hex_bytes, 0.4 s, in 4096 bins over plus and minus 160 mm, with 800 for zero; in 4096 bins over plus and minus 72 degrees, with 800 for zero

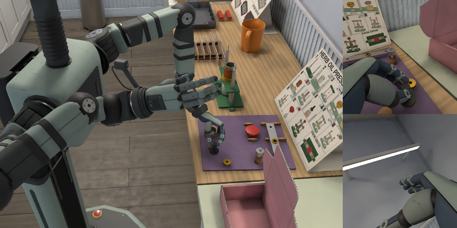R 56 428 602, 87 -11 48, 40 -42 -81, 81, tips 13 -10 103, 18 89 104, 3 90 105, -11 90 102. L 149 948 932, -1 74 -67, -100 -1 1, 9, tips 13 -29 104, 20 -51 105, 4 -51 105, -8 -34 48. Base. Camera 1032, -1 65 76, 100 1 0

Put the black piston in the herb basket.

8067F780680080080000080080080080080080080080080080080080062A73D40F9108016D0FFF8008008008008008008008008008007F47F6800800800
